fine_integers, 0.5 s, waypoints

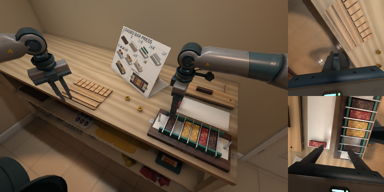R 558 -6 84, -1 0 -100, -98 18 1, 104. L 430 490 125, 0 0 -100, 80 -59 0, 20. Base. Camera 132 26 562, 67 20 -72, 29 -96 0
55792,-608,8382,19998,-24095,-97,10421,42964,49040,12484,28038,14135,21,1975,0,0,0

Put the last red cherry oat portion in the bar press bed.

64977,-1773,6735,19935,-24233,-46,10421,42946,49049,12496,28037,14133,16,1975,13,2,4
